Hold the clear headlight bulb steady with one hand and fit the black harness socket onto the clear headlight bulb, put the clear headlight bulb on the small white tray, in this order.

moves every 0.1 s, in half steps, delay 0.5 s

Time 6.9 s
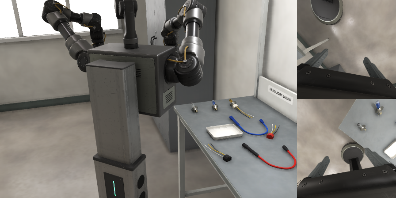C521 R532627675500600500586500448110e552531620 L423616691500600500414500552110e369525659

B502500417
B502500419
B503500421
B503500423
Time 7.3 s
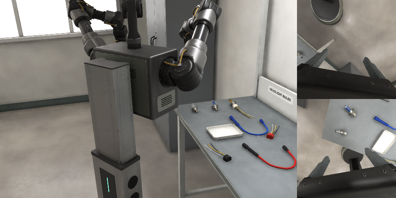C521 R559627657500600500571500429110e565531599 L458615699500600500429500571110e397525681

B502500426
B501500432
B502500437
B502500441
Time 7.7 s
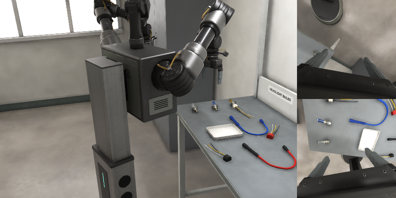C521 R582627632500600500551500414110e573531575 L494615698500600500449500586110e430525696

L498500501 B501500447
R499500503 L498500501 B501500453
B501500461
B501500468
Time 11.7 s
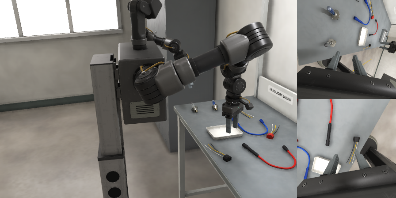C521 R584657545500600500430500428051e584546499 L558649678523572434496433426040e482572721

R486532474500518500500 L505544502505546429500
R488528479500516500500e507536476 L504538503504536441500
R491520484500512500500e506536478 L503526501503526455500
R494514489500508500500e505528484 L502516499503518471500
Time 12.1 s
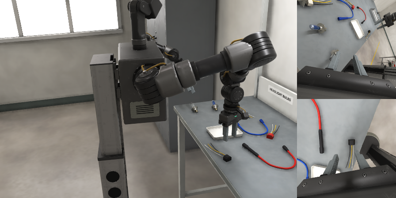C521 R581663540500600500422500438051e587553494 L559657679527561425442448437040e483580721

Re502514492 L499508498501510486500
R499502498 L500502500502502495500
hold
hold
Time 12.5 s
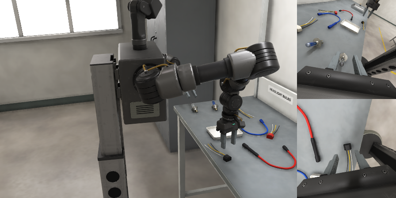C521 R578671535500600500414500450051e589561489 L560667679529548417408491462040e485594721

hold
hold
hold
hold
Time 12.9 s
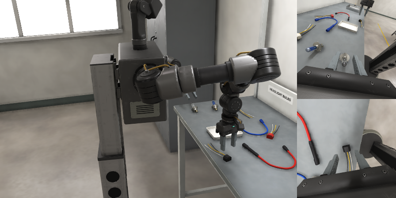C521 R578672534500600500412500452051e589565487 L560668679529546416405500468040e486598720

hold
R498506501 L501508497
R498516501 L502518495
R498530501 L501532490
R498542501 L503542489
R499548503 L505548484
R498548501e505552504 L506546481
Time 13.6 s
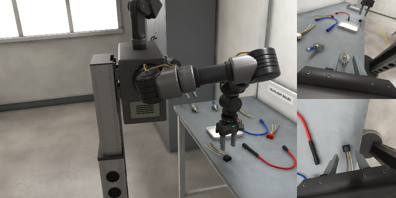C521 R578672534500600500412500452051e589565487 L560668679529547416405500468040e486597720

R500540500e503548494 L506536481
R499530498e501540490 L506524481
R501518497e501530497 L504514486
R499510498 L503508489
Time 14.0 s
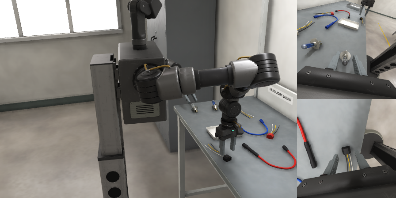C521 R578677534500600500412500452051e590570488 L561674678529546416405500468040e487602719

R498504501
hold
R500500500
R502500499500500500460 L500500500500500500460
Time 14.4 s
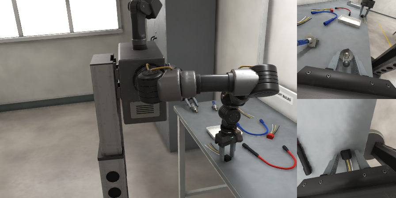C521 R578686534500600500412500452051e591579487 L562682674529546416405500468040e489609717

R502500499500500500460
R500500500500500500460
R500500500500500500464
hold
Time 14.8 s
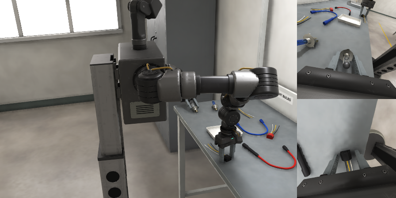C521 R577687534500600500412500452051e591581487 L562683673529546416405500468040e490610717

hold
hold
hold
R500488500 L499492498
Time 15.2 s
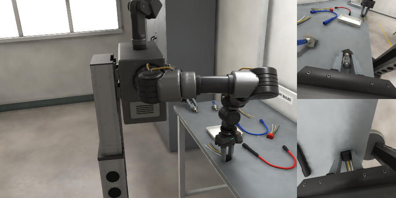C521 R578687534500600500412500452030e591581487 L562683673529546416405500468019e490610717

R500474500 L499484498
R498452501 L498472501
R497432499 L500462500
R500412500 L501450497
R501406502500504500500 L502446492498500501500
R504412507500514500500e486426499 L506448481497498499500
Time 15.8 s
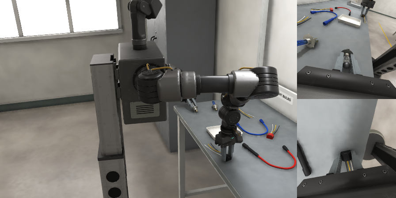C521 R578685535500600500412500452029e591580487 L563682673529547416405500468018e490610717

R507428517501526502500e487438505 L511456471496496497500
R510450526500540504500 L515466460496494497500
R514466533502552504500 L521472450495492498500
R517478539502562504500 L522474445495490498500
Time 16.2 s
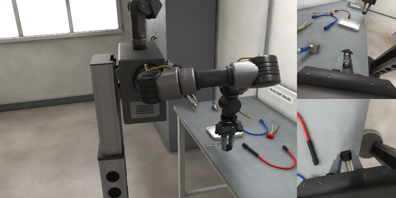C521 R578671535500600500412500452029e590570485 L563674672529547416405500468018e488604719

R518484541503566505500 L522474445495490496500
R516488541503566505500 L522476445495492496500
R517490543502566504500 L522478445494492497500
R519490542502566504500 L523478442494492497500
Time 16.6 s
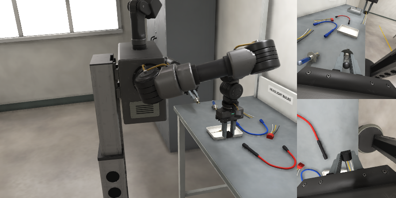C521 R579658539499600501404499472029e588558485 L565665666532545416406500465018e485599720

R519492542501566506500e502502524 L521480443496492497500
R516494541501566506500 L523482442495492496500e504540491
R516494541501566506500 L523482442494492497500e505546488
R516494541499566507500 L523484442494490497500
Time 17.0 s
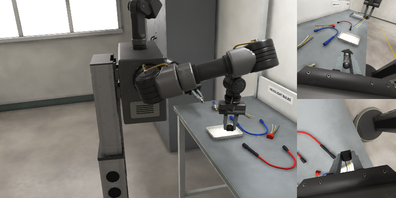C521 R582654547496600503402496517029e588557489 L570660654538541417409501459018e485600720

R518494541499568507500 L523484442495490496500
R518498541499568507500 L522486440495492496500
R519498542499566507500 L522486440495492498500
R519500542498566508500 L522486440495492498500
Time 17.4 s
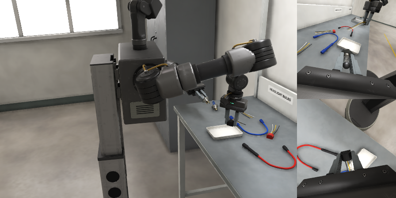C521 R586653556494600506421492560029e588558495 L574657643543537418411501454018e486606718

R517500543498566508500 L522488440494492497500
R516504541499566510500 L523490442495492496500
R516504541499566510500 L522492440495492496500
R518506541497566511500 L522492440494492497500
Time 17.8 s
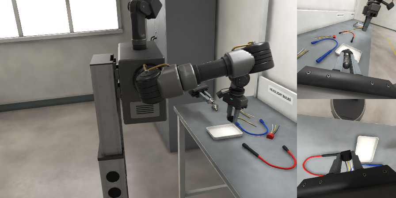C521 R590652564492599509457489590029e589561500 L579654631549533419414501449018e488616715

R518504541496564509500 L522494440494490497500
R517506543497566511500e494508540 L522494440494490497500
R516508541497564511500e493502541 L521496443494492497500
R516508537496558509500e494508535 L520498448495494498500
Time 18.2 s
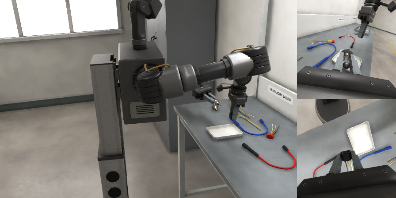C521 R593652573490599511504489599029e590566506 L584651619554529421417501444018e493627710

R512508530496550509500e496518530 L518498454496494497500
R510506522498536505500e497516520 L513500466
R506504515500524504500e499508510 L506500478499496498500
L501498490
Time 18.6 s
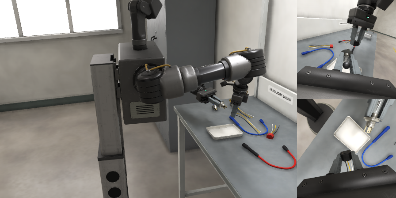C521 R597654581488598514549494587029e589570514 L588650606560524423421500439018e499638702

R499500503500504500500
L500500500
hold
hold
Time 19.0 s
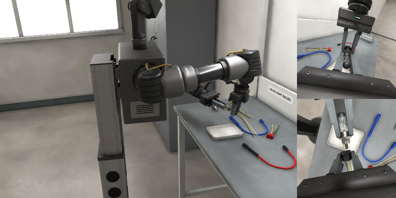C521 R599655587487598515573499568029e588572520 L592650598563521425423500436018e503646693

R499498498499502503500
R498496501497504504500
R496496505
R494496506
